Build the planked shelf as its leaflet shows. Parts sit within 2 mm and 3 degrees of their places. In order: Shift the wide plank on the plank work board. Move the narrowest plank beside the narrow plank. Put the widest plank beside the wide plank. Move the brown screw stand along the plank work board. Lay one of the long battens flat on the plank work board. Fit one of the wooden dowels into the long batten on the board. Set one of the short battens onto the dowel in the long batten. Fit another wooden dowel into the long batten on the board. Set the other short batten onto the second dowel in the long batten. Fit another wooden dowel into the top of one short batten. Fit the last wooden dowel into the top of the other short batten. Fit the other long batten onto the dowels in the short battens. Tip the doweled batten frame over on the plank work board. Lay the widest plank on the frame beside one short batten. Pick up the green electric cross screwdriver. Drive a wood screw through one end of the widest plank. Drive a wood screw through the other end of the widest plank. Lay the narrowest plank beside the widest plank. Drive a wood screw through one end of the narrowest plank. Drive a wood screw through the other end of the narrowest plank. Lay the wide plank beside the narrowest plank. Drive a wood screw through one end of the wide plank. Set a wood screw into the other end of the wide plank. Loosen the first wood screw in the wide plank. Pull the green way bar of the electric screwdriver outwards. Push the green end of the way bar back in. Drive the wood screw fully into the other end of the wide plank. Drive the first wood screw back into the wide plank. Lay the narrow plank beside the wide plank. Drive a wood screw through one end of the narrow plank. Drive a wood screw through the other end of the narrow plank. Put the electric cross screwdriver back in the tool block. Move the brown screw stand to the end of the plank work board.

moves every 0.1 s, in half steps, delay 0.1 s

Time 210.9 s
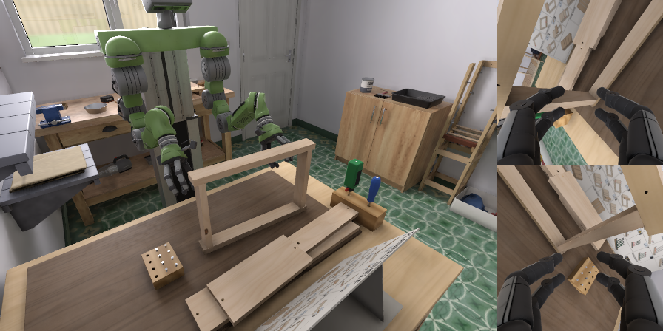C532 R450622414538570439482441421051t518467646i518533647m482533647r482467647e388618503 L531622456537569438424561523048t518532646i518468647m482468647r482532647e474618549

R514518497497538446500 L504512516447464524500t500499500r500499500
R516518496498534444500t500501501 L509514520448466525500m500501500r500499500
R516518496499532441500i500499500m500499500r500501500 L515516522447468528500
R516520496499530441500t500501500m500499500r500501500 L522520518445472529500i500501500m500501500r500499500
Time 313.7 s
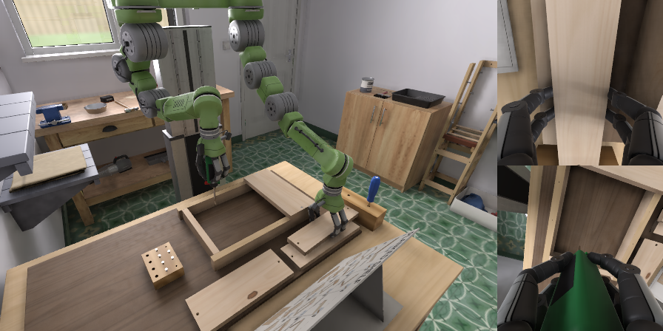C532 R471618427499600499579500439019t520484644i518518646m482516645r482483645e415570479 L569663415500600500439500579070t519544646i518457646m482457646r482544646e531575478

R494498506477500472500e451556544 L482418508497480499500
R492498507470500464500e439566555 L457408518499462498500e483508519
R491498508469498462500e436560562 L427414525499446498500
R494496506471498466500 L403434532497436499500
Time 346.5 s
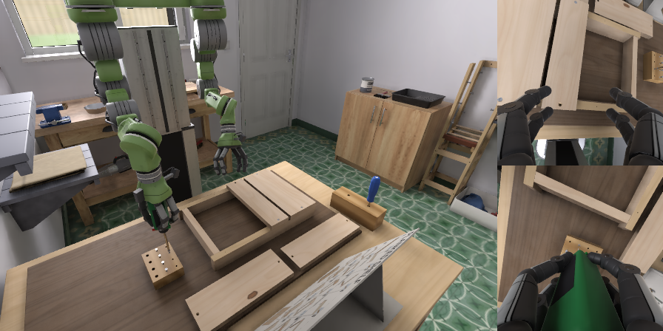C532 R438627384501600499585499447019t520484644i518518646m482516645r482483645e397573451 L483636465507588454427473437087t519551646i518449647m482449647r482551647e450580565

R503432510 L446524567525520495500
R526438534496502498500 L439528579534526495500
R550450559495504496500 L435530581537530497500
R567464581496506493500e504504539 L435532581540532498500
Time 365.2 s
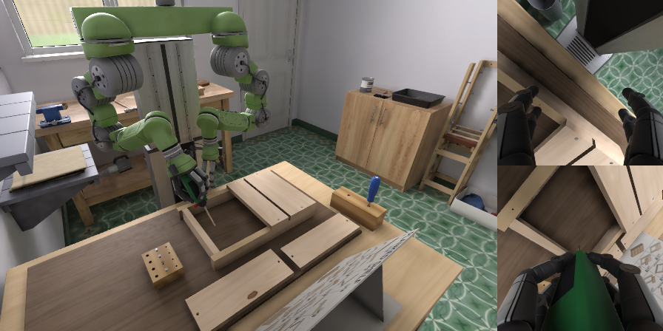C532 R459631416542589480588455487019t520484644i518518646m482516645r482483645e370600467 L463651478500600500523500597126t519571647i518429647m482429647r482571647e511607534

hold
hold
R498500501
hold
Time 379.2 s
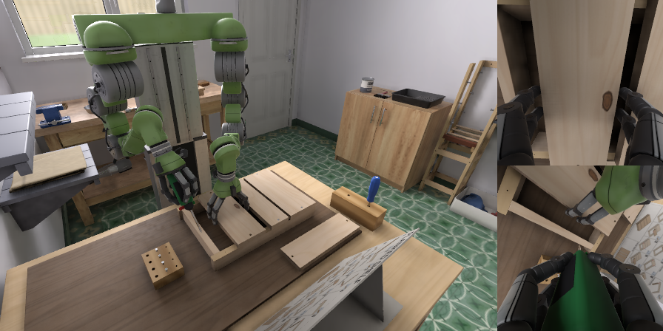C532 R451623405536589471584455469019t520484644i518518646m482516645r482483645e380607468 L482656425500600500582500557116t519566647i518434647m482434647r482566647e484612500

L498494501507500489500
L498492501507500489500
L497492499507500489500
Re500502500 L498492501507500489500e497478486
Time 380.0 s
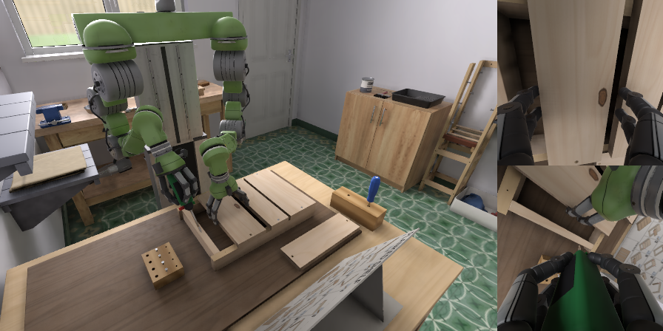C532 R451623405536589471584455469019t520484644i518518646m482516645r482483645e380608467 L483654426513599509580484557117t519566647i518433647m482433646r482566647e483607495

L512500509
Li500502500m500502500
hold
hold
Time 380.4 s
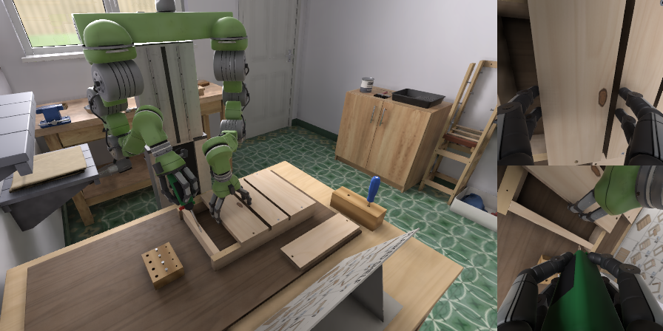C532 R451623405536589471584455469019t520484644i518518646m482516645r482483645e380608467 L485654427513599509580484557116t519566647i518434647m482434646r482566647e483608497

L501498502
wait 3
L501500502
hold
hold
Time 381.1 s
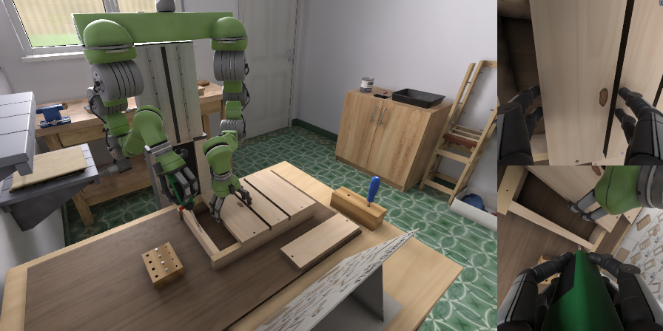C532 R451623405536589471584455469019t520484644i518518646m482516645r482483645e380608467 L485654427513599509580484557115t519566647i518435647m482435646r482566647e483607497

hold
L494482497t500502500i500498500m500498500r500502499
L487466494
L483458491
L486464492
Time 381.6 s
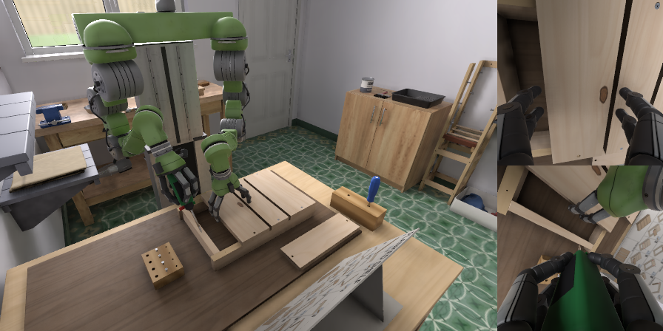C532 R451623405536589471584455469019t520484644i518518646m482516645r482483645e380608467 L484651427513599509580484557118t519567647i518433647m482433646r482567647e483605496

L493478495
L497492499
hold
hold
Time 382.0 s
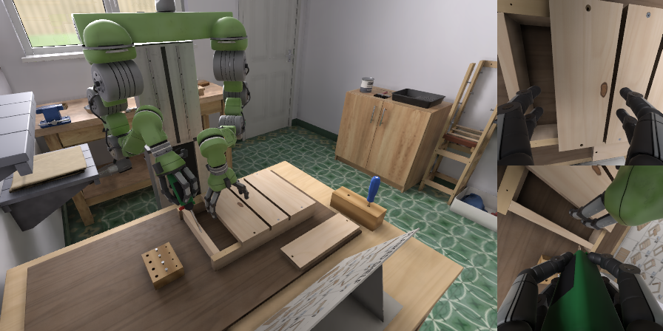C532 R451623405536589471584455469019t520484644i518518646m482516645r482483645e380608467 L482646425513599509580484557119t519568647i518433647m482433646r482568646e483602494

R499494503 L501496502
R499482503e501484502 L501484502e500484500
R499466503e501468502 L499468503e500468500
R500452500e504456500 L498452501e499454498
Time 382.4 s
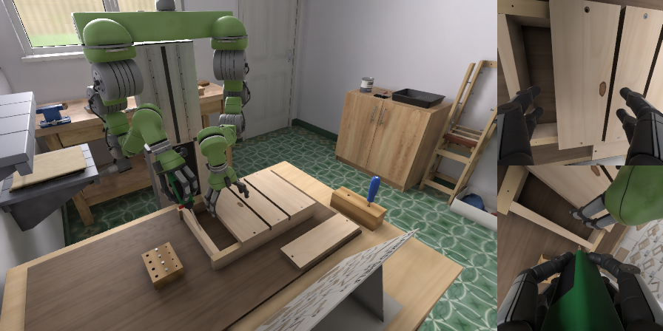C532 R451621405536589471584455469019t520484644i518518646m482516645r482483645e380607467 L482644425513599509580484557119t519568647i518433647m482433646r482568646e483601494

R501442502e505450497 L498442501e499446498
R501442502e503448498 L501444502e499446498
R499448503e501450502 L501452502e500450500
R498452501e501452502 L501452502e500452500
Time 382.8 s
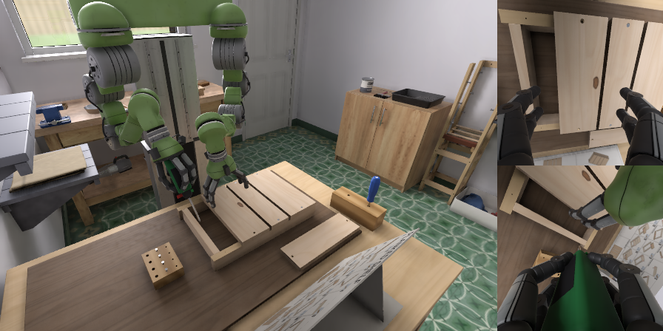C532 R451610405536589471584455469019t520484644i518518646m482516645r482483645e381597467 L482633425513599509580484557119t519568647i518433647m482433646r482568646e483590494

R498450501e501452502 L500452500e499452498
R501450502e501452502 L498452501e499454498
R499458503e499454503 L499460503e500458500
R499470503e496464505 L501472502e499468503
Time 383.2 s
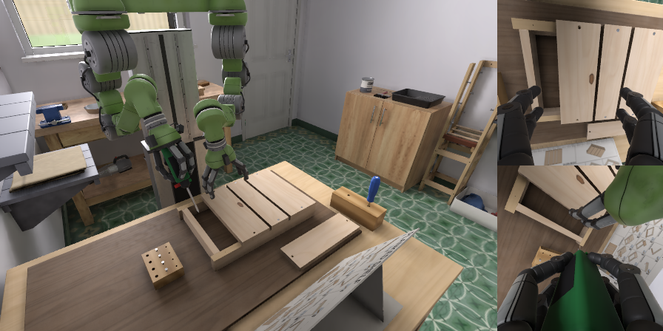C532 R451600405537589471584455469019t520484644i518518646m482516645r482483645e381587467 L482623425513599509580484557119t519568647i518433647m482433646r482568646e483581494

L501488502e500486500
hold
Re501500502 Le500500500
hold
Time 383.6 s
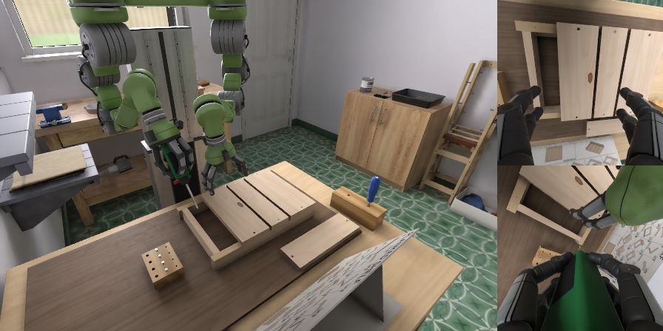C532 R451598405536589471584456469019t520484644i518518646m482516645r482483645e380583467 L482621425513599509580484557119t519568647i518433647m482433646r482568646e483577494

hold
B498500500
B488500500
B474500500
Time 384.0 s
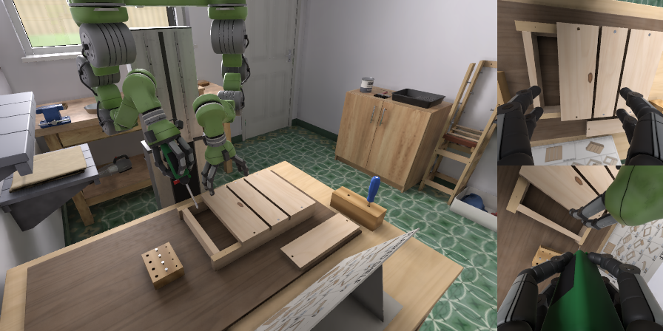C532 R451598405536589471584456469019t520484644i518518646m482516645r482483645e380583468 L482621425513599509580484557119t519568647i518433647m482433646r482568646e483577494

B464500500
B464499500
B473499500
hold
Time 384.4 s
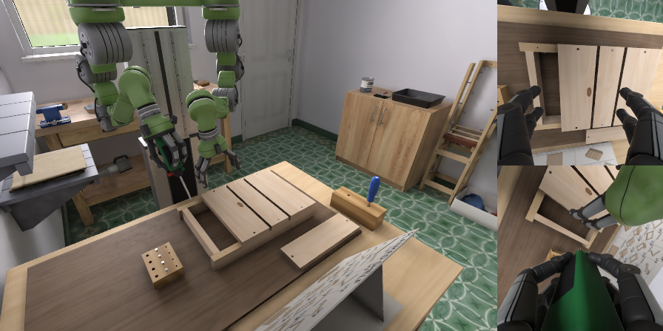C532 R442598417537588471584455469019t520484644i518518646m482516645r482483645e372582478 L474620438513599509580484557119t519568647i518433647m482433646r482568646e476576505

hold
hold
hold
hold
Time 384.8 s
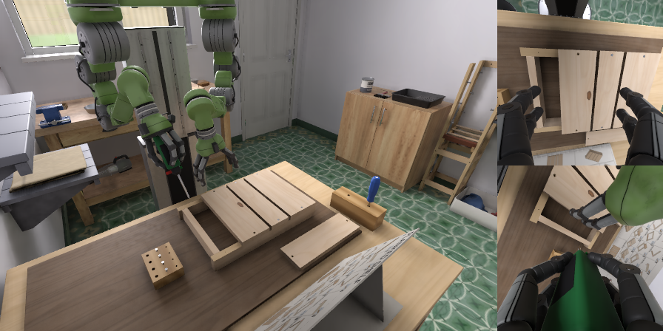C532 R443598416536589472584456469019t520484644i518518646m482516645r482483645e372583480 L474621437513599509580484557119t519568647i518433647m482433646r482568646e474577506

hold
hold
hold
hold
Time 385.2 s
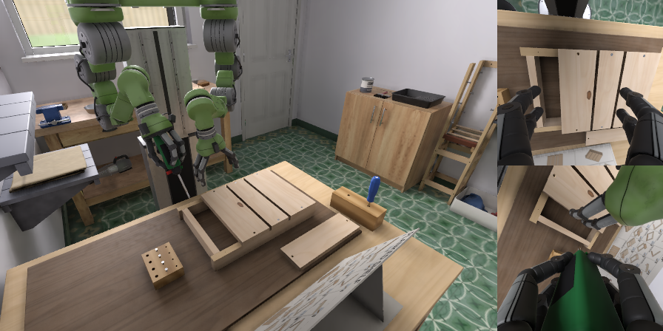C532 R442598418537588471584455469019t520484644i518518646m482516645r482483645e371582480 L473620438513599509580484557119t519568647i518433647m482433646r482568646e474576507

hold
R510510478502500503500e521510488 L513502511500498500500
R514522460502500508500e543524471 L523500533499496498500e505494541
R518532439500498516500e565528449 L535500558496490498500
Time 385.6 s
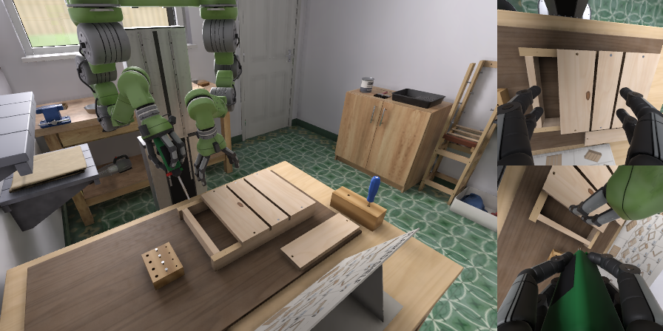C532 R443599415535589472584457468019t520484644i518518646m482516645r482483645e373583479 L474621439513599509580484558119t519568647i518433647m482433646r482568646e474577507

R518538423499498523500e574516432 L545500571496484498500
R519544408502498529500e578506423 L549502573500478500500e502504545
R521548403504500532500 L544500565504476502500
R519552400508500530500 L535500549504480502500
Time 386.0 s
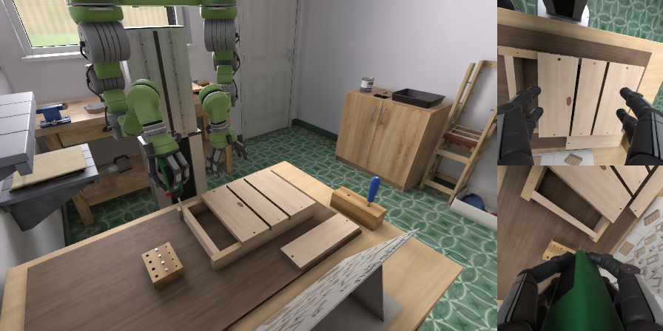C532 R446609398520594474591472469019t520484644i518518646m482516645r482483645e387587466 L483621453513599509572485567119t519568647i518433647m482433646r482568646e475577520

R515552397512500525500 L525500536503488501500
R500548399520500519500 L514498520502494499500
R484540408523500512500
R466528425522500506500 Le501486497
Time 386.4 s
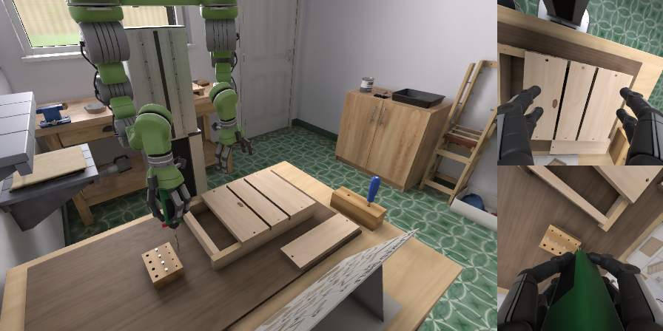C532 R448620378504599486594491467019t520484644i518518646m482516645r482483645e402586448 L488621459511599511567485573119t519568647i518433647m482433646r482568646e474576527

R459520445518500503500 L497500502
R468520468512500500500
R483522487505500501500
R495516499
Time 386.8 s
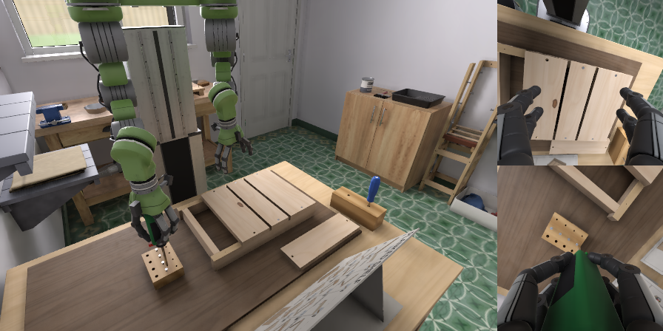C532 R441625367502600498594497466019t520484644i518518646m482516645r482483645e406583435 L488621459511599511567484573119t519568647i518433647m482433646r482568646e474575527

hold
hold
hold
hold
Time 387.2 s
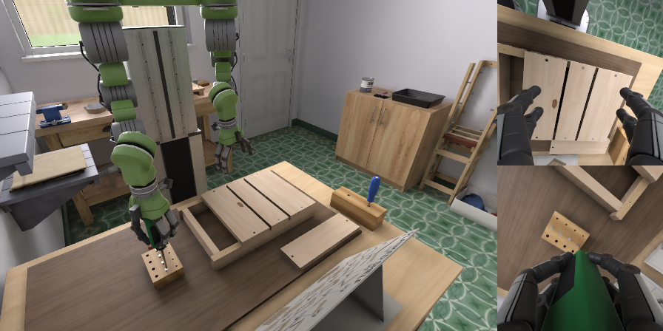C532 R441627367501600498594498467019t520484644i518518646m482516645r482483645e406584435 L488621459511599511567484573119t519568647i518433647m482433646r482568646e474575527

hold
R499496503
R498496504 L498498504
hold
R499496503
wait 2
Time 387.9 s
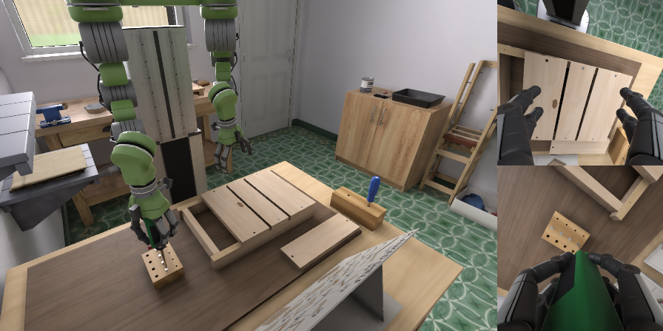C532 R441627367501600498594498467019t520484644i518518646m482516645r482483645e406584435 L487621459511599511567484573119t519568647i518433647m482433646r482568646e474575527

R498504504
R495512507500498500500
R495514507500486500500r500551460
R496508505500474500500
R498510504502466499500
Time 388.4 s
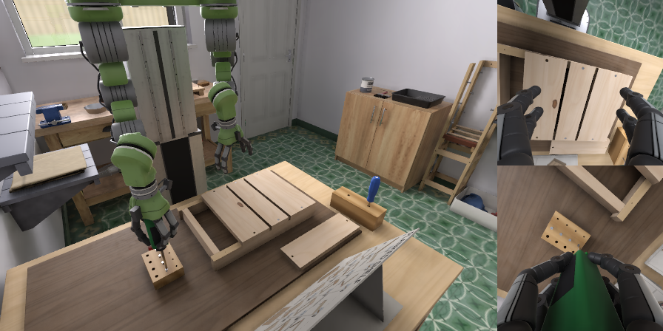C532 R440628368502600498595498470019t520484644i518518646m482516645r482483645e405585436 L487621459511599511567484573119t519568647i518433647m482433646r482568646e474575527

R498508501502468499500
R498508501501478502500
hold
hold
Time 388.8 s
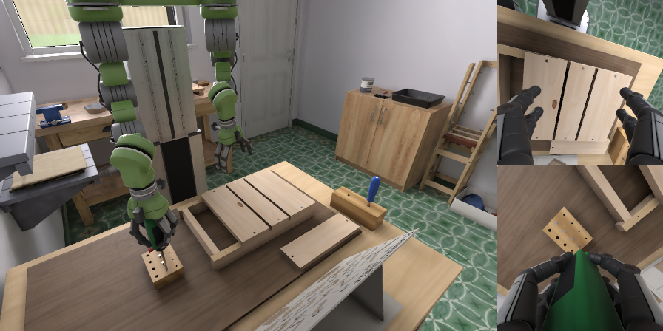C532 R440629368502600498599498490019t520484644i518518646m482516645r482483645e406585436 L487621459511599511567484573119t519568647i518433647m482433646r482568646e474575527

hold
hold
hold
hold
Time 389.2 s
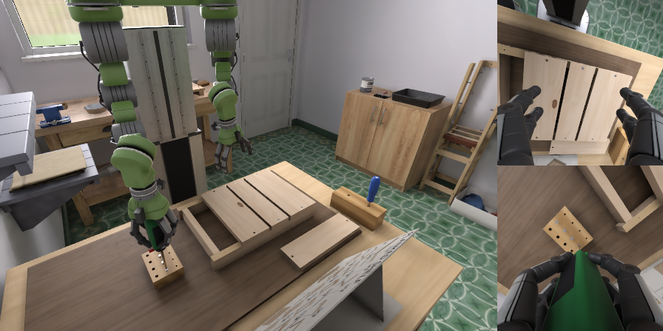C532 R440629368502600498600498491019t520484644i518518646m482516645r482483645e406585435 L488621459511599511567484573119t519568647i518433647m482433646r482568646e474575527

hold
hold
R499484503
R499464503
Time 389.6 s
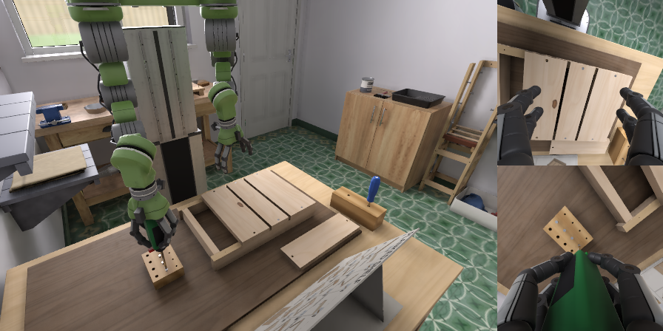C532 R440629368502600498600498491019t520484644i518518646m482516645r482483645e406585435 L487621459511599511567484573119t519568647i518433647m482433646r482568646e474575527

R499442503
R505438504
R533442513501500497500
R568454526
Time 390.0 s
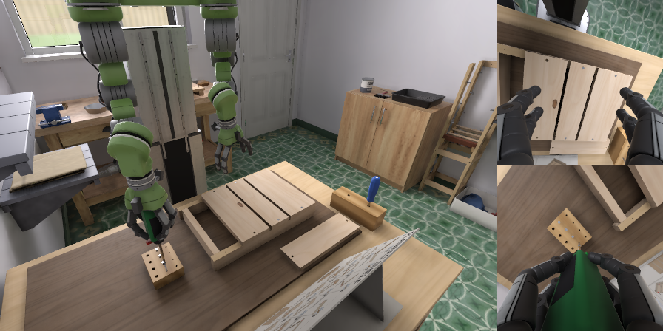C532 R441620368502600498600498490019t520484644i518518646m482516645r482483645e406581435 L487621459511599512567484573119t519568647i518433647m482433646r482568646e474575527

R593468534501500497500
R604476537
R606478541501500497500
R604476545
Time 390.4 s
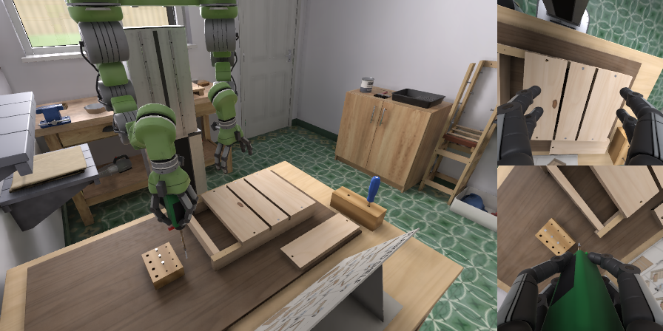C532 R457613374503600499600497491019t520484644i518518646m482516645r482483645e412575434 L487621459511599511567484573119t519568647i518433647m482433646r482568646e474575527

R601476548
R600476551
R599478552
R597480557
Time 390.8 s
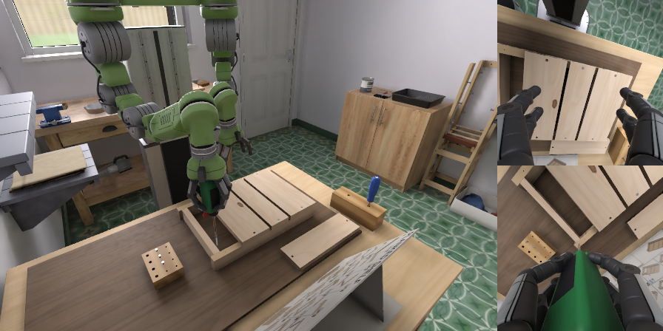C532 R479609383503600499599497491019t520484644i518518646m482516645r482483645e422570433 L488621459511599511567484573119t519568647i518433647m482433646r482568646e474575527

R592486556500500500500
R584492554
R567502545498500501500
R550510536
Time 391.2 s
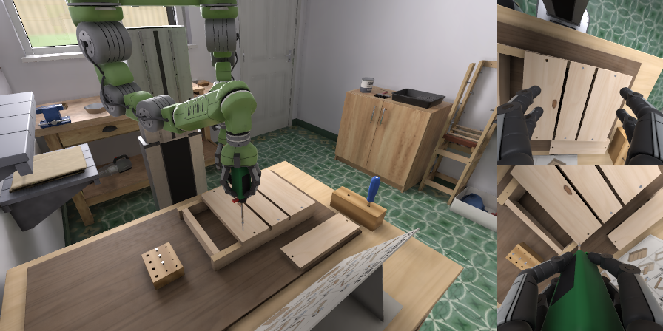C532 R498607394502600499600498490019t520484644i518518646m482516645r482483645e433564434 L488621459511599511567484573119t519568647i518433647m482433646r482568646e474575527

R525518520
R507522508
R498516501
hold
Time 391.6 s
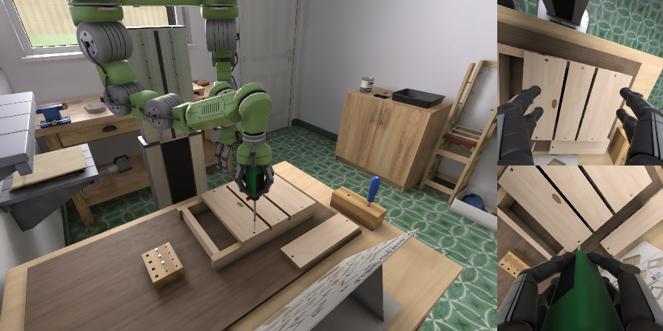C532 R505611399502600499600498491019t520484644i518518646m482516645r482483645e438565435 L488621459511599511567484573119t519568647i518433647m482433646r482568646e474575527

hold
hold
hold
hold
R497504502
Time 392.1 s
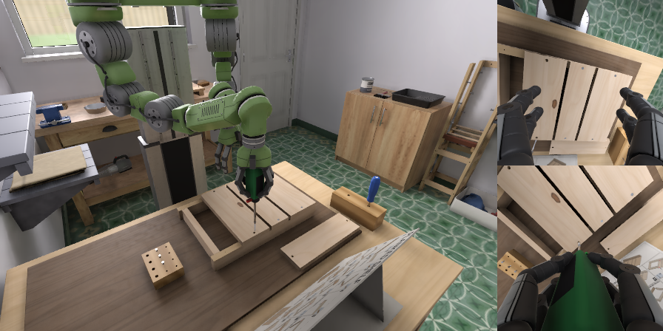C532 R505612398502600499600498490019t520484644i518518646m482516645r482483645e438566435 L488621459511599511567484573119t519568647i518433647m482433646r482568646e474575527

R494514501
R494520501
R494520501
R497520502
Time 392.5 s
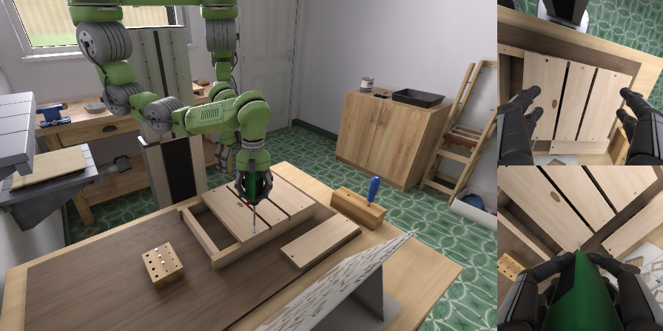C532 R505615398502600499600498490019t520484644i518518646m482516645r482483645e437567436 L488621459511599511567484573119t519568647i518433647m482433646r482568646e474575527

R497518502
R497510502
hold
hold
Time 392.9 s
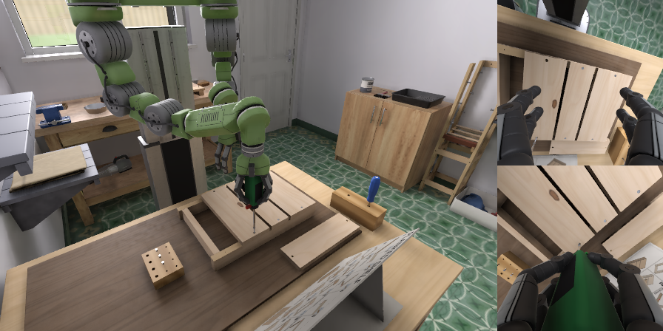C532 R505618399503600499600497491019t520484644i518518646m482516645r482483645e436569436 L488621459511599511567484573119t519568647i518433647m482433646r482568646e474575527

R498502501
hold
R498508501
R498514501
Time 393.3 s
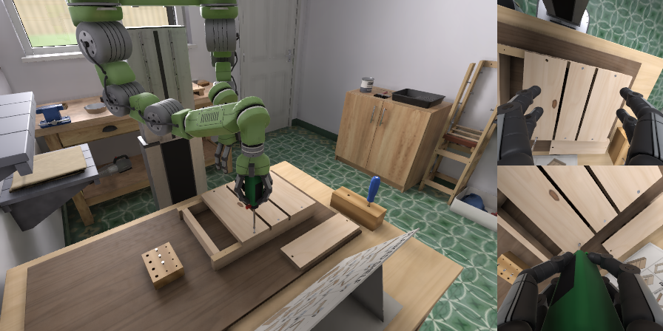C532 R505618399503600498600497491019t520484644i518518646m482516645r482483645e437569436 L488621459511599511567484573119t519568647i518433647m482433646r482568646e474575527

R497520502
R494526501
R494530501
R494534501502500503500i500447458m500449458r500551458
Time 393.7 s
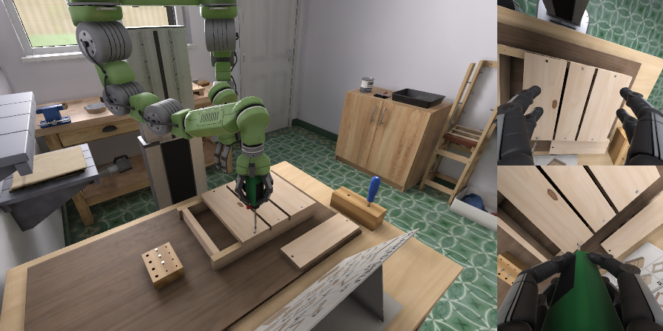C532 R505618399504600498599496491019t520484644i518518646m482517645r482483645e437569436 L487621460511599511567484573119t519568647i518433647m482433646r482568646e474575527

hold
R491536500
R491538500
hold
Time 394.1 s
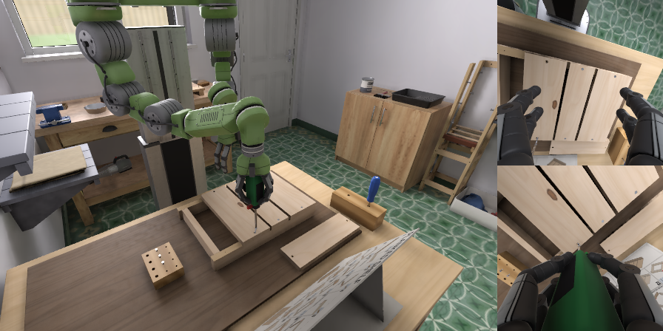C532 R506618399505600498600495491019t520484644i518518645m482517645r482483645e437569436 L487621460511599511567484573119t519568647i518433647m482433646r482568646e474575527

hold
R491540500
hold
hold
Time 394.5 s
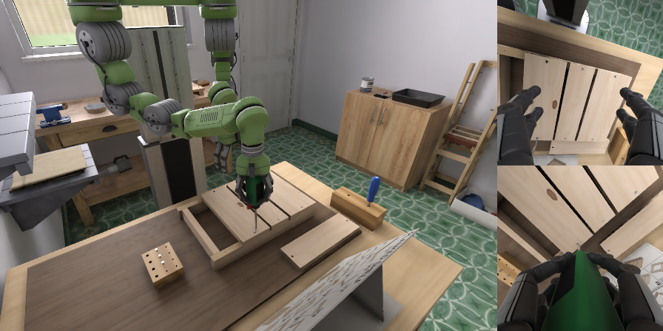C532 R506618399505600498599495491019t520484644i518518645m482517645r482483645e437569436 L487620460511599511567484573119t519568647i518433647m482433646r482568646e474575527

hold
hold
R491538500
hold
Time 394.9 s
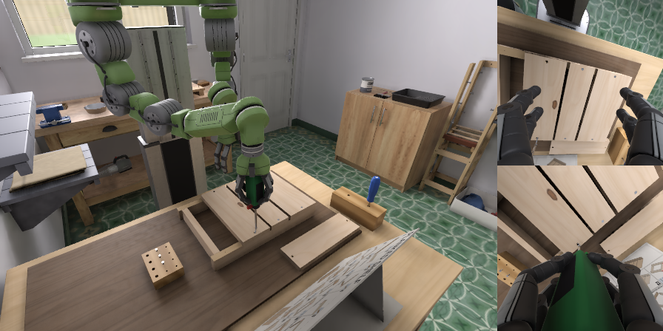C532 R506618399505600498600495491019t520484644i518518645m482517645r482483645e437569436 L487620460511599511567484573119t519568647i518433647m482433646r482568646e474575527

hold
R491540500
hold
hold
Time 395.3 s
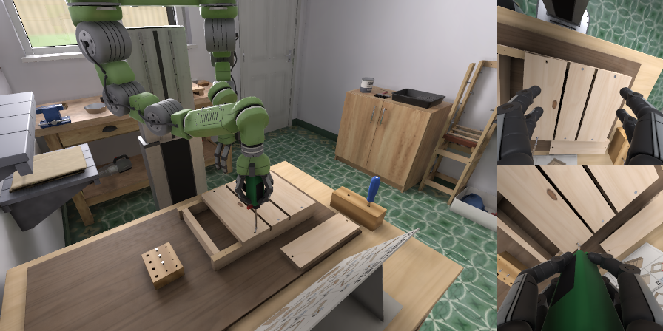C532 R506618399505600498600495491019t520484644i518518645m482517645r482483645e437569436 L487620460511599511567484573119t519568647i518433647m482433646r482568646e474575527

hold
hold
R491536500
R491526500
